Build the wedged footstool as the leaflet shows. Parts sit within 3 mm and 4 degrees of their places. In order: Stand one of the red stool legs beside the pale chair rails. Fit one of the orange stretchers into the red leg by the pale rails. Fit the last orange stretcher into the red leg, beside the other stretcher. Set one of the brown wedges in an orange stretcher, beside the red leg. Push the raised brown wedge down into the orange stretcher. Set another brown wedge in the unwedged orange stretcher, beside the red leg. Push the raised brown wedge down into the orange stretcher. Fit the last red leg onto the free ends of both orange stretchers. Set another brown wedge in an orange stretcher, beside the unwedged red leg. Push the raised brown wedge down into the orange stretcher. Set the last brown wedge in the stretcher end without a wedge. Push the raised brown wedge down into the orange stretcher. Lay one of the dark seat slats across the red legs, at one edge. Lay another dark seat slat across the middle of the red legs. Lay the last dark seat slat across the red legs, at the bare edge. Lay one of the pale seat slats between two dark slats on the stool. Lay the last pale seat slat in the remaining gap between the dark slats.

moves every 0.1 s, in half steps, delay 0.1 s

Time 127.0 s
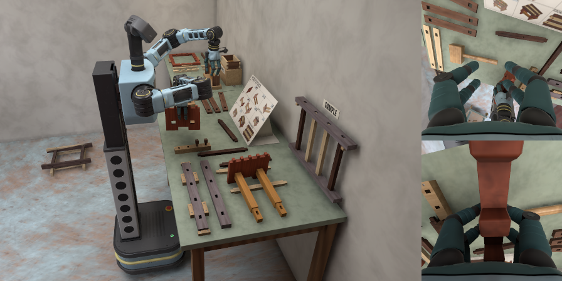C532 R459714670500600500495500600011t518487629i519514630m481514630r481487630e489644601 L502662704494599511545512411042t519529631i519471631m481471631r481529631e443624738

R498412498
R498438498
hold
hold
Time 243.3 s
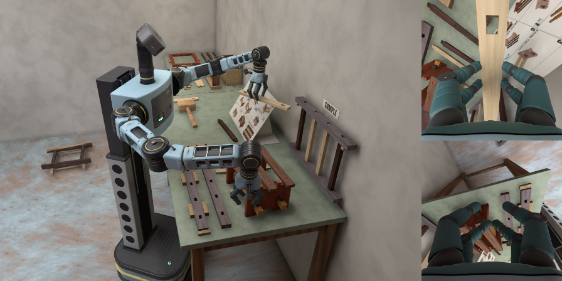C532 R530691467501598522400500504035t518475631i519525631m481508631r481492631e455648473 L561672634499600500569501572029t519522629i519477630m481477631r481522630e511648679

L514514335498528498500e551448398
L509522337498528498500
L503532337498528498500
L495542338498528498500
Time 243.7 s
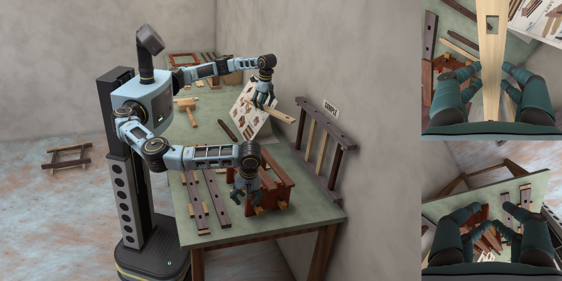C532 R530691467501598522400500504035t518475631i519525631m481508631r481492631e455649473 L564674608499600500579500561029t519522629i519477630m481477631r481522630e519642663

L487550339498528500500
L481558341496528500500
L477564343496528500500
L473568347496526500500
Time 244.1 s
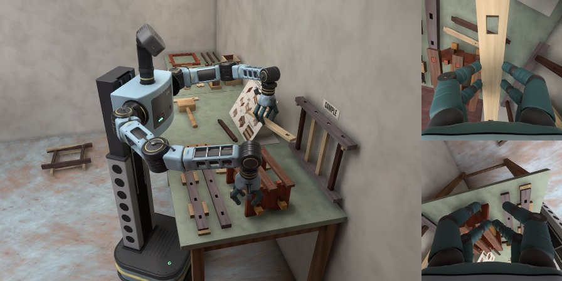C532 R530691467501598522400500504035t518475631i519525631m481508631r481492631e455649473 L563682583499600501587500549029t519522629i519477630m481477631r481522630e522643644

L472570352498526500500
L472572356498524498500
L473574378498522498500
L477576407496516498500
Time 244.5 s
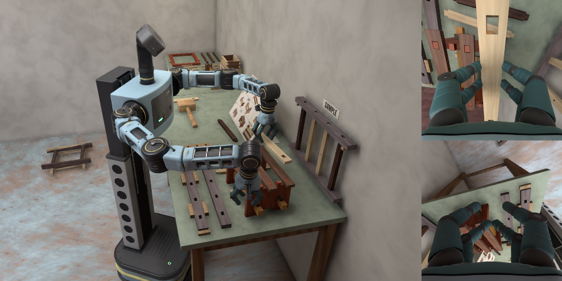C532 R530691467501598522400500504035t518475631i519525631m481508631r481492631e455649473 L559692560499600501593501536029t519522629i519477630m481477631r481522630e520647624

L486572443496510500500
L492566472496506500500
L495548490
L498530500
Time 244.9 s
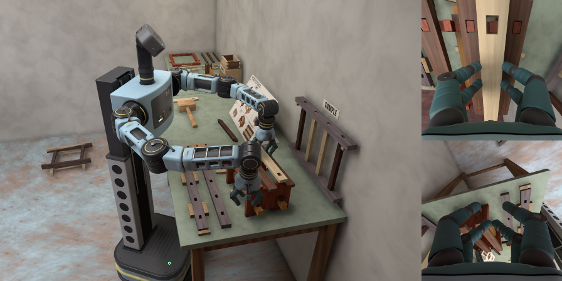C532 R530691467501598522400500504035t518475631i519525631m481508631r481492631e455649473 L557703550499600500595501530029t519522629i519477630m481477631r481522630e518651616

L498512502
hold
hold
hold
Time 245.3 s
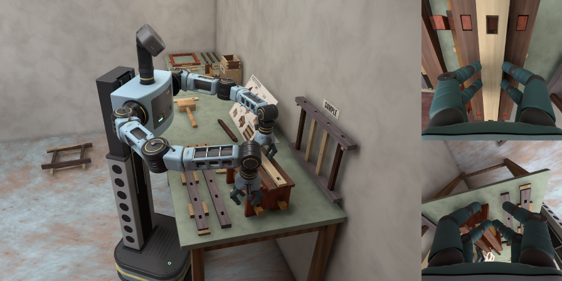C532 R530691467501598522400500504035t518475631i519525631m481508631r481492631e455649473 L557706550499600499595501530029t519522629i519477630m481477631r481522630e518652616

hold
hold
L496498506
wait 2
L498498506
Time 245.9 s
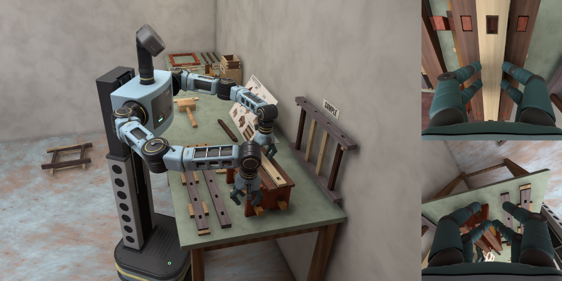C532 R530691467501598522400500504035t518475631i519525631m481508631r481492631e455649473 L557706550499600499595501530029t519522629i519477630m481477631r481522630e518652617

hold
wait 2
L500502506
L501504508498500500500
L501508508
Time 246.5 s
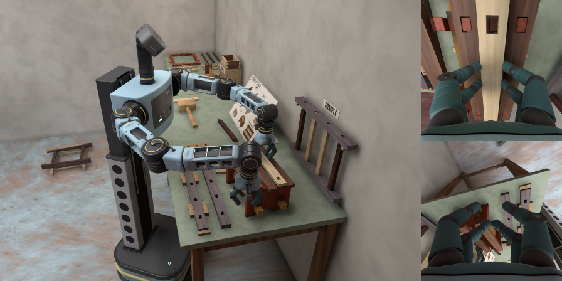C532 R530691467501598522400500504035t518475631i519525631m481508631r481492631e455649473 L557706550499600499595501530029t519522629i519477630m481477631r481522630e518652617

L501510508
L498510506
L498510504t500475490i500542474m500542474
hold
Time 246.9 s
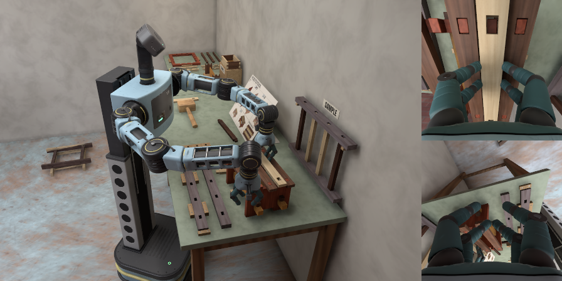C532 R530691467501598522400500504035t518475631i519525631m481508631r481492631e455649473 L558708551499600499595501530029t519522629i519477630m481477631r481522630e519653618

hold
L498506502
hold
hold
hold
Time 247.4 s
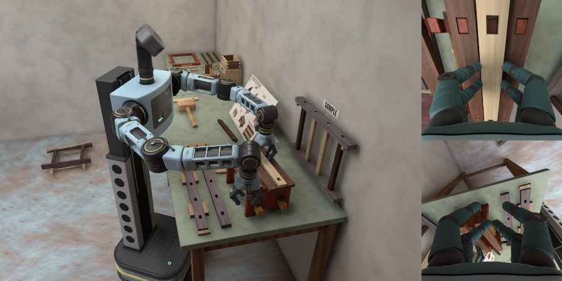C532 R529691467501598522400500504035t518475631i519525631m481508631r481492631e455649473 L558708551499600499595501530030t519523630i519477630m481477631r481523630e519653618

Lt500487496i500524490m500524490r500477491
L498504502t499500500i500500501m500501500r500501500
L498502502t500502500i500498500m500498500r500502500
L498498504t500504500i500496500m500496500r500504500
L498484504t500510500i500489500m500489500r500511500
L502472504t500513501i500487500m500488500r500514501
L520468503t500509501i500490500m500492500r500511500
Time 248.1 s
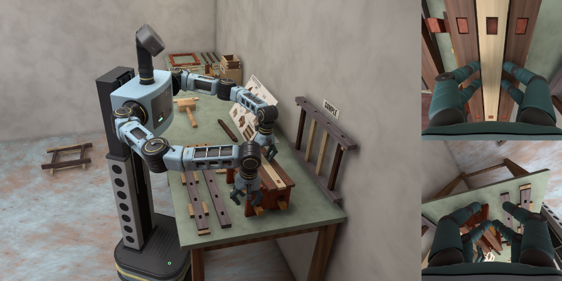C532 R530691467501598522400500504035t518475631i519525631m481508631r481492631e455649473 L558707551499600499595501530044t518531630i519470631m481469631r481530631e519652618

L540478503t500503501i500496500r500504500
L550492502
L548504503500500498500
L532514504
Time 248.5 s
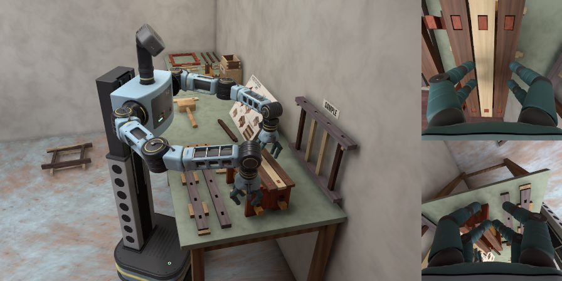C532 R530691467501598522400500504035t518475631i519525631m481508631r481492631e455649473 L565704551498600498595502530056t518536631i519464631m481464631r481537631e516650611

L516520505
L504524506
L498522504
L496516504
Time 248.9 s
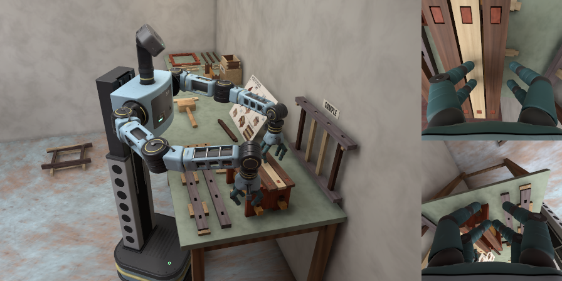C532 R530691467501598522400500504035t518475631i519525631m481508631r481492631e455649473 L567707551499600499595501530056t518536631i519464631m481464631r481537631e514651607

hold
hold
L496506504i500500501
hold
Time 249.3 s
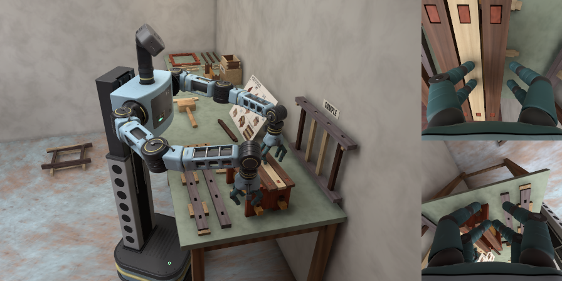C532 R530691467501598522400500504035t518475631i519525631m481508631r481492631e455649473 L567708551499600499595501530056t518536631i519464631m481464631r481537631e513652607

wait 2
L498486504
L498466504m500499501
L498434504i500499501
L496412504
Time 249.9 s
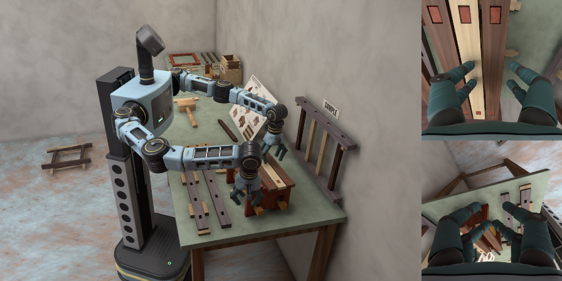C532 R530691467501598522400500504035t518475631i519525631m481508631r481492631e455649473 L567704551499600499595501530056t518536631i519464631m481463631r481537631e514650607

L494414504m500501500
L492428505i500501499
L494454504
L494476504
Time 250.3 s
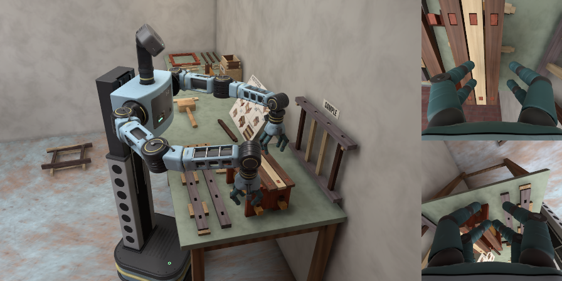C532 R530691467501598522400500504035t518475631i519525631m481508631r481492631e455649473 L567692551500600499595501530056t518536631i519464631m481464631r481537631e513644606

hold
L494496506
hold
hold
B500501501
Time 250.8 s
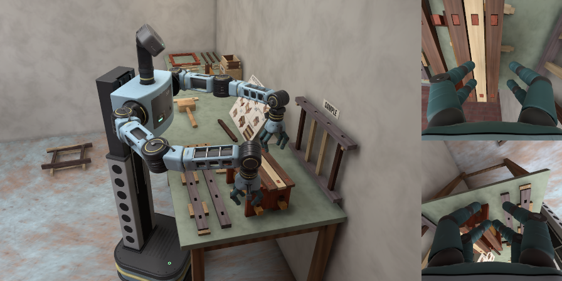C532 R530691467501598522400500504035t518475631i519525631m481508631r481492631e455649473 L567691551500600499595501530055t518536631i519465631m481464631r481536631e513643605

B499505511
B497512528
B496520545
B495523552
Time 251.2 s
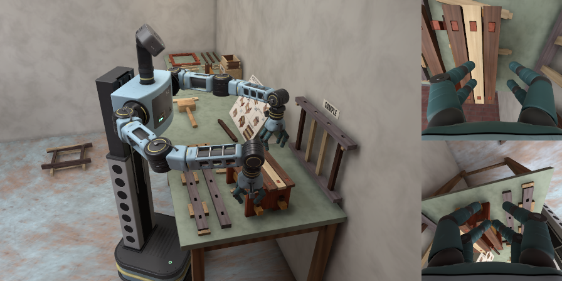C532 R536692475500597523400500499035t518475631i519525631m481508631r481492631e464649480 L569691560500600499594500535055t518536631i519464631m481464631r481536631e512643617

B496522548
B497515533
hold
hold
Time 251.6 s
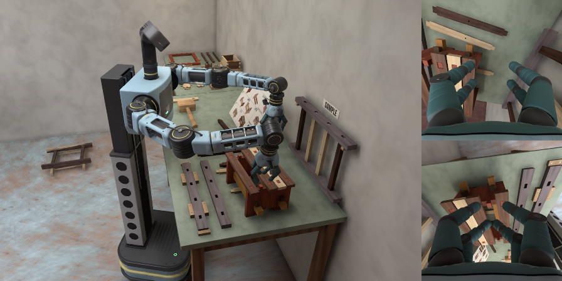C532 R550690501497598521401500487035t518475631i519525631m481508631r481492631e475649492 L573691590500600498589501546055t518536631i519465631m481464631r481536631e510643633

hold
hold
hold
hold
